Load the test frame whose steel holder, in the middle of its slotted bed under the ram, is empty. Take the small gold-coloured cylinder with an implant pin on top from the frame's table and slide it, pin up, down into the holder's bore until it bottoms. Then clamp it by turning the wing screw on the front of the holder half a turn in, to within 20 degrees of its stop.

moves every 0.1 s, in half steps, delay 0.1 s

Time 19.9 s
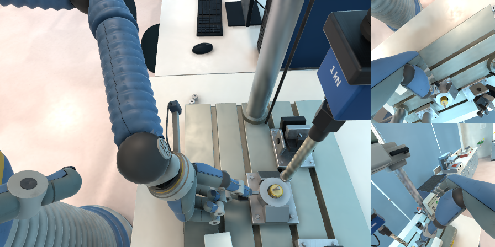C557 R476551250577558526535495406153t526483696i537667699m507668700r478668694e409439198 L524652300588547499547412503000t527442697i530408699m511430611r482434599e443571391

Lt501491498m500500498
Lt501490497i502509497m500500498r500499498
hold
L500498500506502501500t501489497i502511497m500500498r500499498
L498500500518510500500t501488496i501511496m500500498
L498500500536520500500t501487496i501512496m500500498r500500498
L498500502560532499500t501486496i502513496m500500498
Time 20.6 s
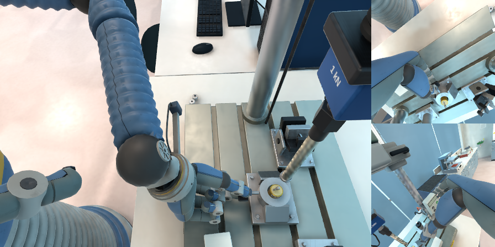C557 R476551250577558525535495406153t526483696i537667699m507668700r478668694e409439198 L524652300589547499547411499000t527442697i530409699m511429608r482433595e444570391

L498500502581542501500e545468393
L498500502601550501500t500484495i503515495m500499498r499499498
L498498504615556502500
L498498504623560501500t499483494i503516494m500499498r500499498
L501496506627562500500t498482494m500500498
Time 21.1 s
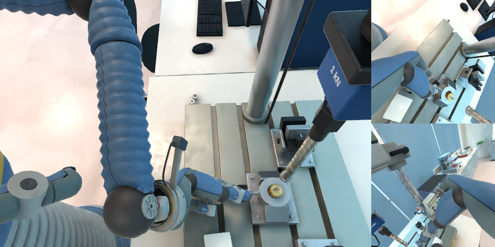C557 R476551250577558525534495406153t526483696i537667699m507668700r478668694e409439198 L524653300589546497536429440000t530442698i530410699m511428605r481432593e451564374

L501494506627562498500
L501492506627562498500t497481493i502516494m500500498r500499498
L501490506627562498500e501490381
L500490504627562498500e498488388
L500488504627562498500e495488400
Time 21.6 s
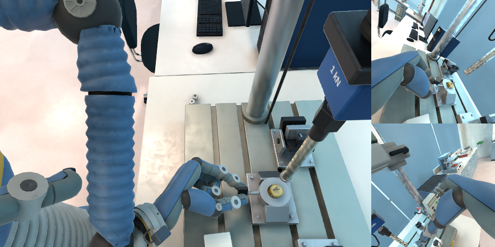C557 R476551250577558525535495406153t526483696i537667699m507668700r478668694e409439198 L524653301588547497497499400000t530441697i530411699m511428602r481431590e455558349

L500488502626562496500
L500488502626562496500
L500488500624562497500
L500488498625562499500
L502488498621562499500e492456428
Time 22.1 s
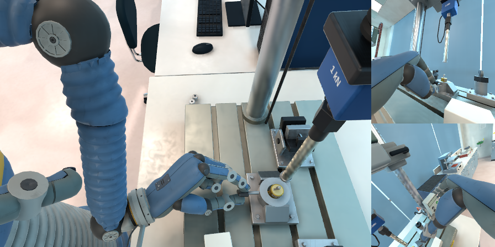C557 R476551250577558525535495406153t526483696i537667699m507668700r478668694e409439198 L524652301588547498462570440000t530443698i530411698m511428602r481431590e454554331

L502488496613558500500e500456466
L500490498600552499500e506462499
L500492498587544501500e513462529
L498494500570538500500e514464539
L498494500552530500500t495477493i503515495m500500499e515466543
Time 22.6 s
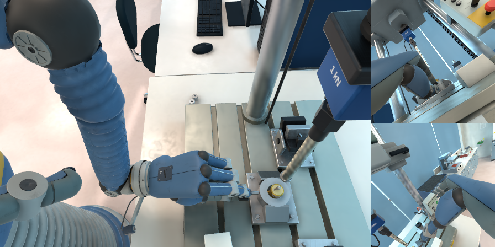C557 R476551250577558526535495406153t526483696i537667699m507668700r478668694e409438198 L525651301589546501454588514000t530445698i530411698m511428602r481431590e454547324

L498494500538524502500
hold
hold
hold
hold
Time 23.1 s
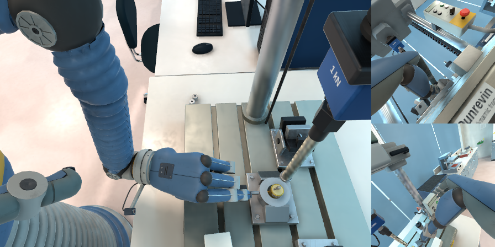C557 R476551250577558526535495406153t526483696i537667699m507668700r478668694e409439197 L525651301589546500457582537001t531445699i530410699m511428601r481431590e455542328

Lt493477492
L498496500500500500500
hold
hold
Lt492477492i503516494
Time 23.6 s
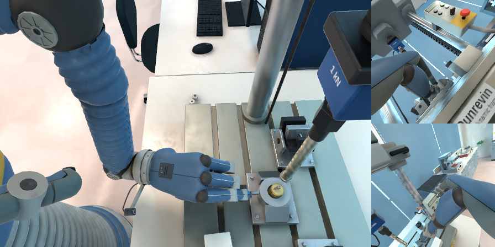C557 R476551250577558526535495406153t526483696i537667699m507668700r478668694e409439197 L525651301589546500458583536000t531445699i530410699m511428601r481431590e455543328

hold
Lt495488496i501508497
Lt501500500i500500501
Lt500502500i500498500
hold
